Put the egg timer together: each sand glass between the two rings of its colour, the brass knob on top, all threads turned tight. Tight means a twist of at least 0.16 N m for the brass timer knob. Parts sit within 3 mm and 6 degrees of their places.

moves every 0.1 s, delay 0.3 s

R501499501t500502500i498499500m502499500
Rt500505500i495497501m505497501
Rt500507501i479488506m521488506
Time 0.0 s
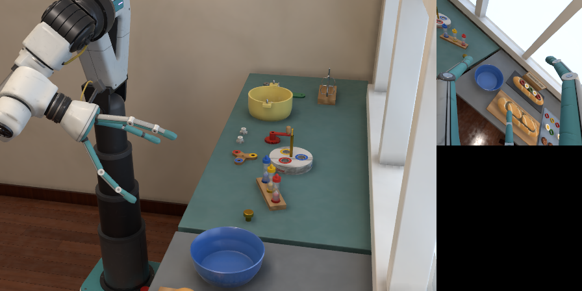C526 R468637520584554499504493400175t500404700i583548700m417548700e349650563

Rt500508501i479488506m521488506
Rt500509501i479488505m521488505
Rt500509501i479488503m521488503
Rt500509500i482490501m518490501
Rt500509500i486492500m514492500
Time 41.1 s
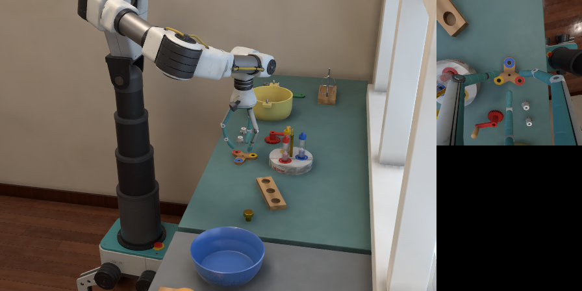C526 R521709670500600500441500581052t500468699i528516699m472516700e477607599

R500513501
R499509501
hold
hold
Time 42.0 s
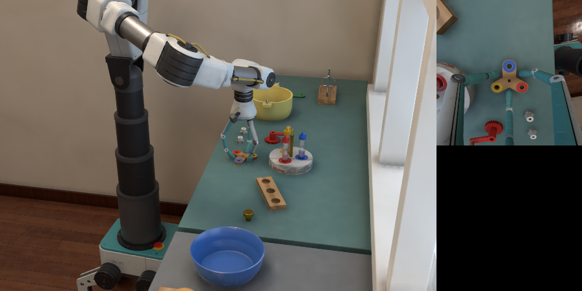C526 R521718670500600500442500581052t500468699i528516699m472516700e477612601

Rt500505499i493496498m507496498
Rt500511496i485491494m515491494
Rt500519493i476486490m525486490
Rt500520493i475486490m525486490
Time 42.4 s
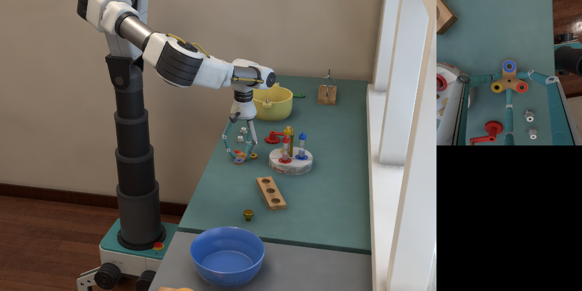C526 R521718670500600500442500581034t500477700i521512700m479512700e477612601

Rt500518494
R499495502i476485490m524485490
R500489502e500491497
R500480501500499500500
R500471501500497500500
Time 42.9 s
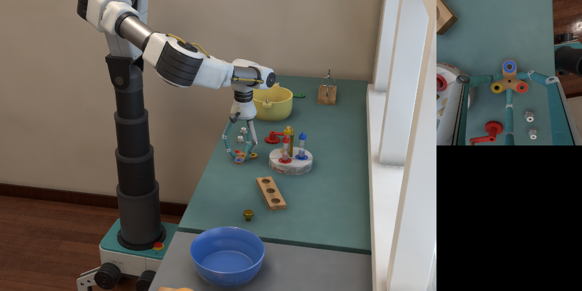C526 R521718670500600500442500581031t500479698i519512699m481512699e477612601

R503463500500491500500
R507457499500483500500
R511453498500473500500
R514451498500466500500
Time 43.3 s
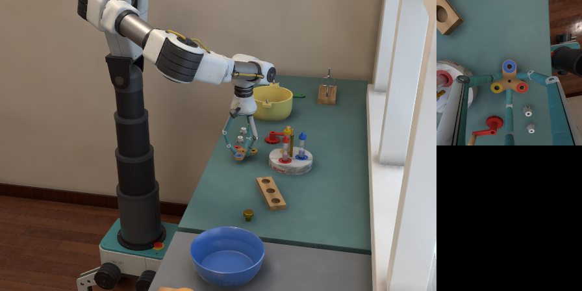C526 R521714670500600500441500581031t500479698i519511699m481511699e477608600

R516451497499461500500
R518451497499459500500
R520453497500458500500
R522457496500458501500e503477501
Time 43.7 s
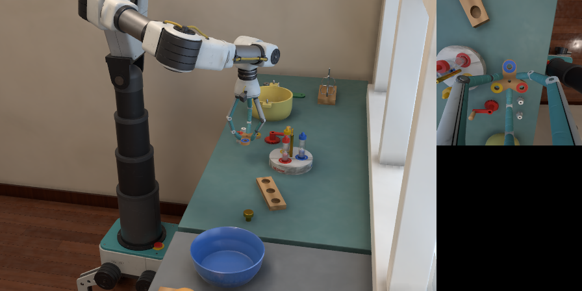C526 R525697669500600500421500562031t500479698i519511699m481511699e477600598

R528467495500458500500
R535477493500458500500
R542487491500457500500
R546494489499457500500
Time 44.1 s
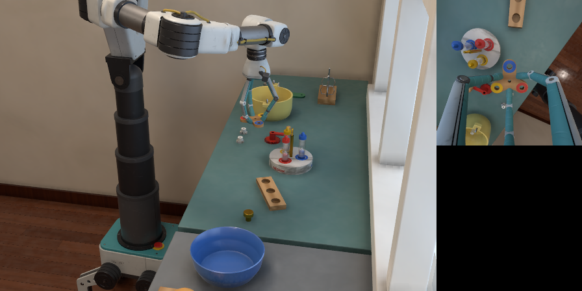C526 R532681668500600500401500517031t500479698i519511699m481511699e479592598

R546500489499458499500
R543505491500460499500
R534512493500464499500
R524518495500470499500
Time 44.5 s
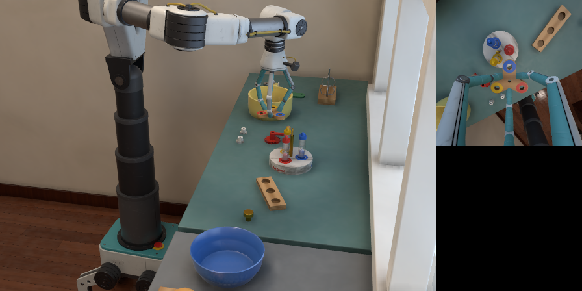C526 R545676664499600500406499466031t500479698i519511699m481511699e483589602

R513518498500480499500
R505515499500489499500
R501508501500495499500
R499503501
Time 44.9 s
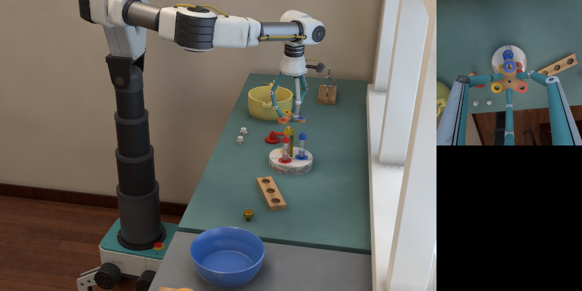C526 R558679661499600500429500430031t500479698i519511699m481511699e488592608

hold
hold
hold
R499500502499500500500
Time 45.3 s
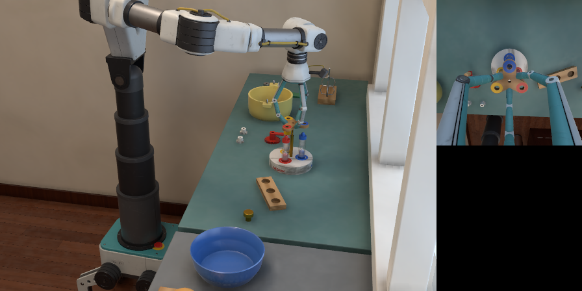C526 R560684660500600500437500423031t500479698i519511699m481511699e489594609

R499501502499500501500
R499503502
R499505502499500501500
R499505502499500501500
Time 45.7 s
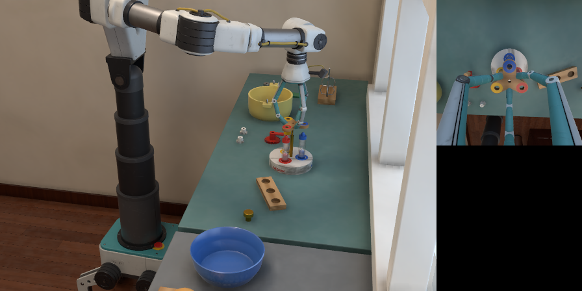C526 R560684660500600500437500423031t500479698i519511699m481511699e489594609

R499505502
hold
R499502501
R499501501
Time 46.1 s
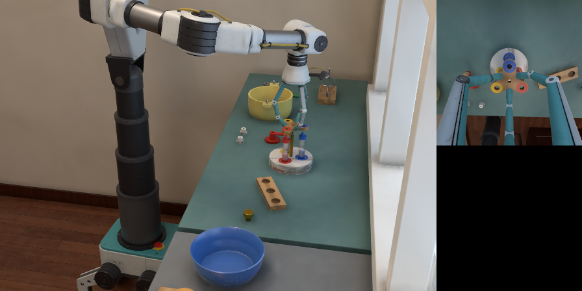C526 R560686661499600499437498423031t500479698i519511699m481511699e490595610

hold
hold
hold
R499501501
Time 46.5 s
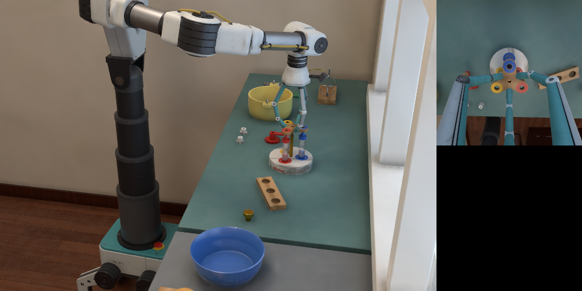C526 R560687661498600499437498423031t500479698i519511699m481511699e490596611

R499503501
R499506501
R499508502
R499509502
R499508502
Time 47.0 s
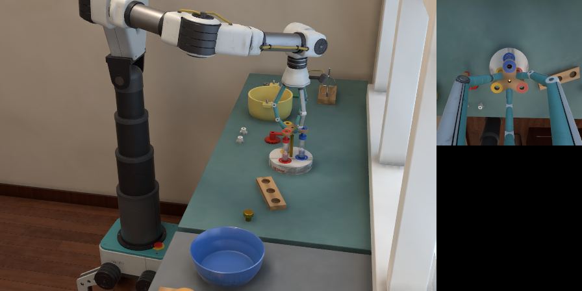C526 R560688661498600499437498423031t500479698i519511699m481511699e490596611

R499506501
R499504501
hold
hold
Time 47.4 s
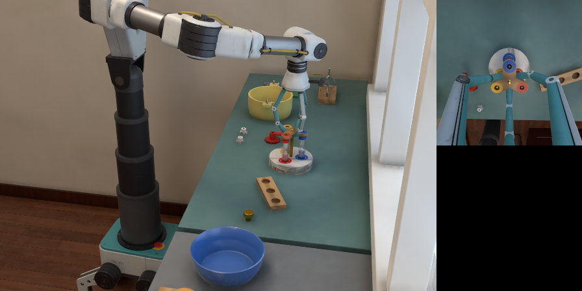C526 R560691661498600499437498423031t500479698i519511699m481511699e490598611

Rt500512497i482488493m518489493
Rt500504499i494496498m506496498
Rt500499500i501500500m499500500
Rt500499500i501501500m499501500
Rt500498500i501501500m499501500
Rt500498500i501501500m498501500
Rt500495500i504502500m495502500
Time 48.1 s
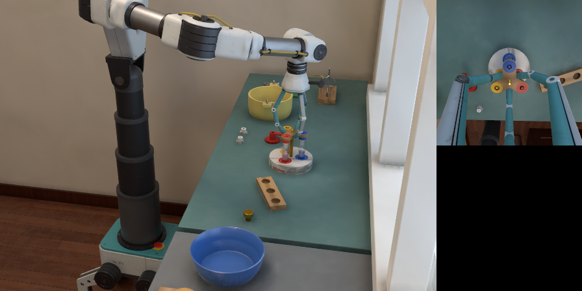C526 R560692661499600499437498423034t500477698i520512699m480512699e490598611

Rt500495500i505502500m495502500
Rt500496501
Rt500498501
hold
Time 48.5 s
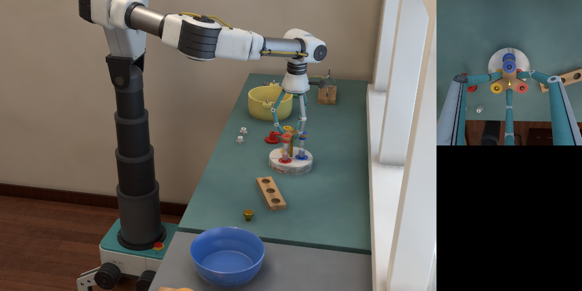C526 R560692661498600499437498423041t500473698i523514699m476514699e490599611

R499494501
R499489501
R499478499500499500500
R497471496500497500500
R492468486500492500500
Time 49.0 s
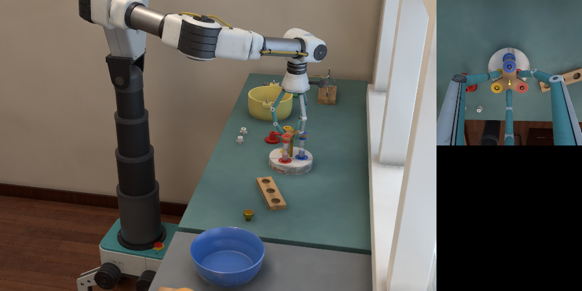C526 R560691661498600499437498423047t500470699i526515699m474515699e490598611

R486471474500488500500e482481477
R480479461500484500500e474486470
R476487451500482500500
R472495445500480500500
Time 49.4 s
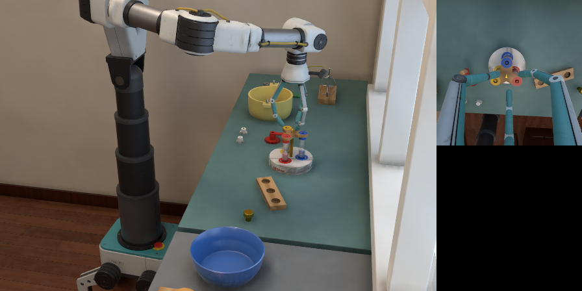C526 R558682658499600499441498419047t500470699i526515699m474515699e488594609

R472498443500479500500
R471498443500479500500
R471498443500480500500
R471499443500480500500
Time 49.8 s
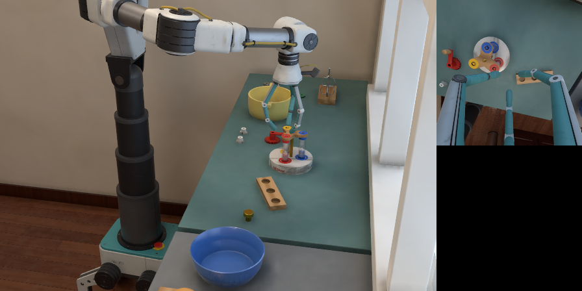C526 R550679640500600499460499408047t500470699i526515699m474515699e477590597

R472502444500480501500
R473507445500479501500
R474513446500479500500
R474520448500479500500e464504485
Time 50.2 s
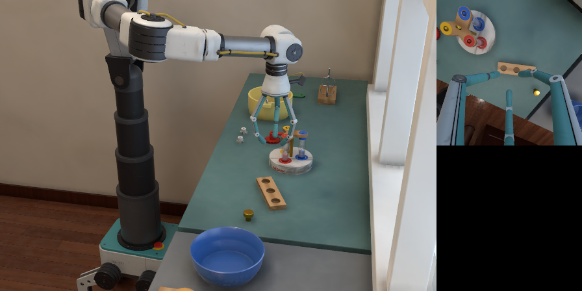C526 R540678620500600499484499401047t500470699i526515699m474515699e462590586

R474525450500480500500
R476530453500482500500
R479533457500485500500
R482537465499490500500
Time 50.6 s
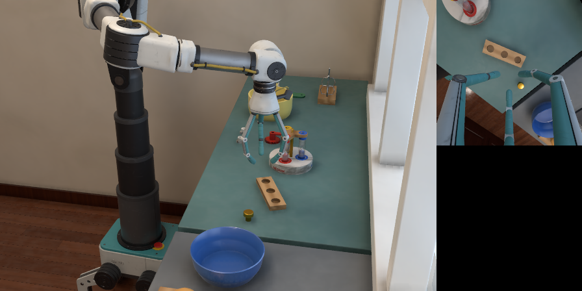C526 R531684601500600500509500400047t500470699i526515699m474515699e448592580

R486537473499494500500
R490531483
R494522489
R496511495
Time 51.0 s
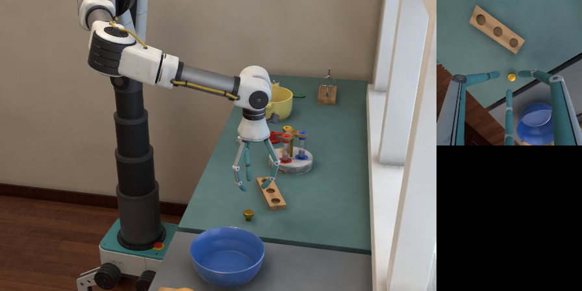C526 R525694587500600500525500403047t500470699i526515699m474515699e440595577

hold
R499500501
hold
hold
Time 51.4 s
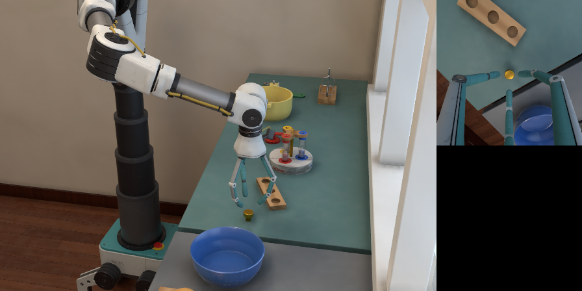C526 R522704582500600500527500404047t500470699i526515699m474515699e439598577

hold
R499502502
R500507502
R500513501
R500517501500499499500
R499519501
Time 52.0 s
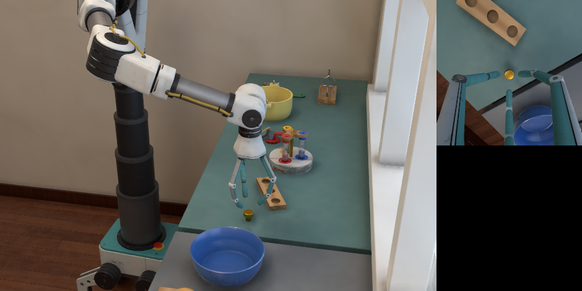C526 R522704582500600500527500404047t500470699i526515699m474515699e439598577

R499517502
R499512502500500500500
R499508502
R499504501
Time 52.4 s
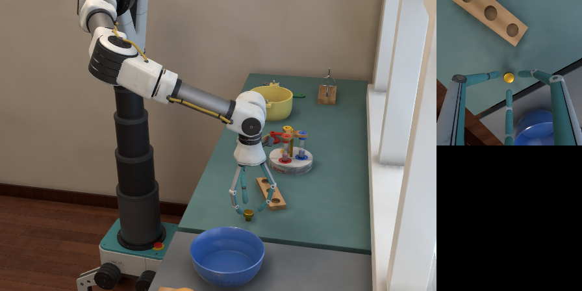C526 R522710582500600500527500404047t500470699i526515699m474515699e440601578

hold
hold
hold
Rt500502500i498499500m502499500
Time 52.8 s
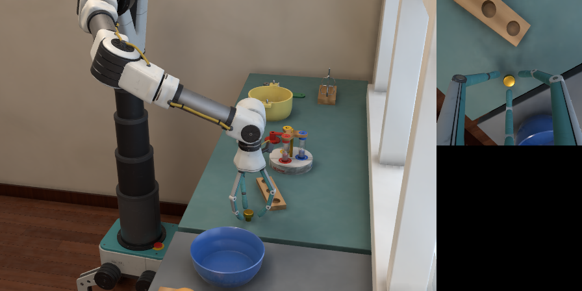C526 R522714582500600500527500404047t500470699i526515699m474515699e441603578

Rt500508500i493497500m507496500
Rt500512500i490495500m510495500
Rt500511500i491495500m510495500
Rt500503499i497498499m504498499
Rt500506497i492495497m509495497
Rt500510496i487492495m513492495
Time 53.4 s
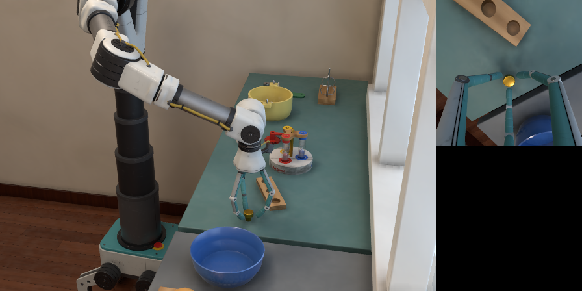C526 R522714582500600500527500404033t500478699i520512699m480512699e441603578

hold
hold
R499494502t500507499i491495498m509494497
R499488502
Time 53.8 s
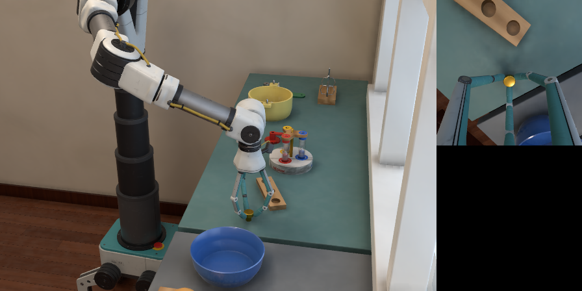C526 R522714582500600500527500404023t500483698i516509698m485509698e441603578

R500479503
R501472505500499500500i491495497
R506468513500497500500
R510469524500493500500t500509497i488494496m511492496e508488501
R516472537500490500500t500510497i487492495m513491496
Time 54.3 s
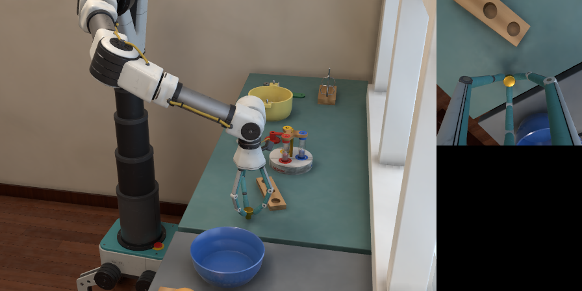C526 R522711582500600500528500404022t500483699i515509699m485509698e441602578

R520477547500487500500t500511496i486492494m514491495
R523479553500486501500
R524480555500485501500i487492495
R525480556500484500500
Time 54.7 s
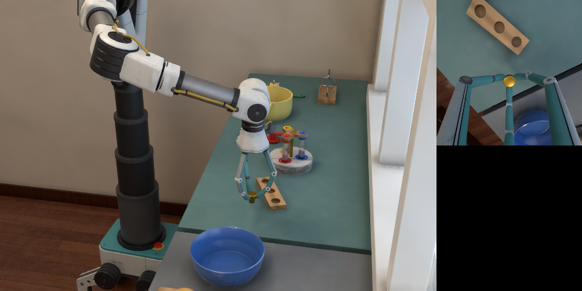C526 R526701589501600500534500406022t500483699i515509699m484509699e442597578

R525480555500484500500
R524481555500484500500
R524481556501485500500e535494519
R524481556501485500500
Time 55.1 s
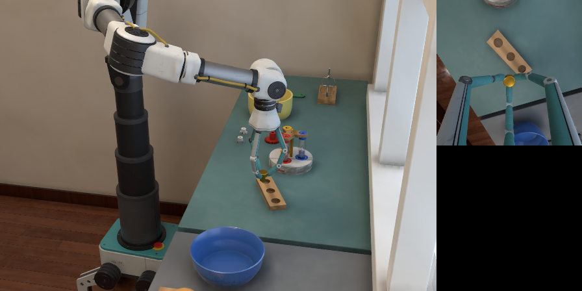C526 R534695607500600500550500413022t500483698i515509698m484509699e453596582

R525480556500485500500
R524481555500484500500
R525480555500484499500
R524480555500485499500
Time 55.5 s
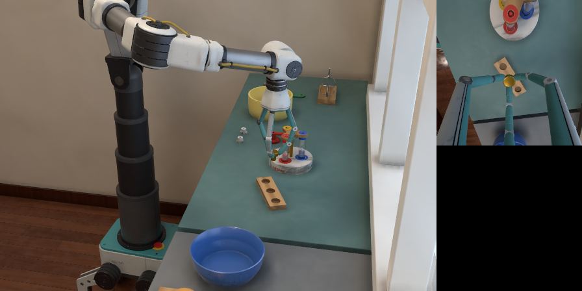C526 R542689623500600500563500423022t500483698i515509698m484509699e465594588

R523481554500485499500
R521486549500487500500
R518492541500489500500
R512498528500492500500t500510498
